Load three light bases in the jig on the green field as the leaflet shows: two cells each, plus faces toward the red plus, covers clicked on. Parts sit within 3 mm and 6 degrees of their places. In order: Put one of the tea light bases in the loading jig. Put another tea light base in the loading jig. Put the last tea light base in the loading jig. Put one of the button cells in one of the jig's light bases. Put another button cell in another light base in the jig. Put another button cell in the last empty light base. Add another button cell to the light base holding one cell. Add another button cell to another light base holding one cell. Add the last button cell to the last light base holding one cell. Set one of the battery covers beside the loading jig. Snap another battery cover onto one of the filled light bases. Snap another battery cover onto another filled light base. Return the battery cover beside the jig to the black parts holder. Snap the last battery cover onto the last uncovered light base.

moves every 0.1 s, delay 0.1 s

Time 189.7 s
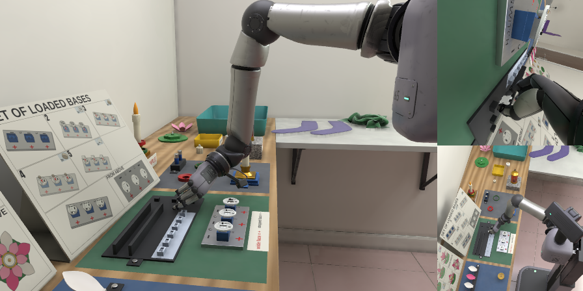C514 R476584440423563512485500401012t513522604i513557605m505537558r492535551e524483444

Rt500495500i500504500m500500502r500499502
Rm500500503r500499503
Rt500497500i500502500m500500503r500499504
Rm500500503
Ri500501501
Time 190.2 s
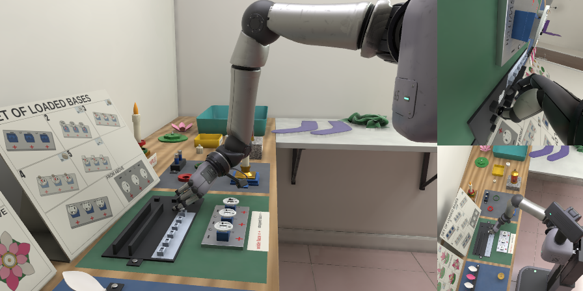C514 R476584440423563512485500401020t513517604i513562605m505537561r492534554e524483444

Rr500500501
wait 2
R500496499
R500492499500500499500
R500486499500500497500
R500483499499499492500
R498483500497498482500
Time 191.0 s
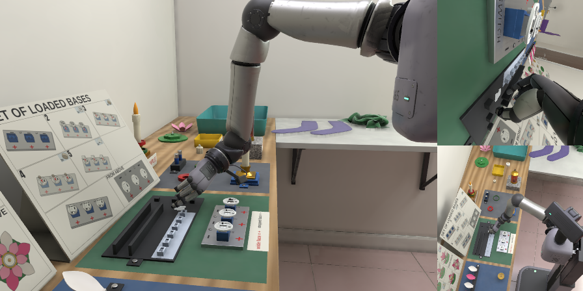C514 R476581440424564511485500401021t513516604i513563606m505537562r492534555e524481444

R497484501495498472500
R495487502495498463500
R494489502495498458500
R493490501495498456500
R494492501496498457500
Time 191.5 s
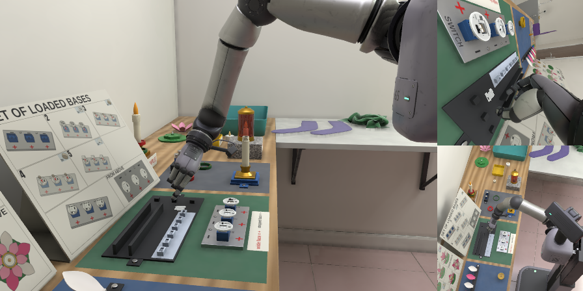C514 R475576441459591504489499401021t513516604i513563606m505537562r492534555e522474434

R496494500497499465500
R498496500498499474500
R500497499499500485500
hold
hold
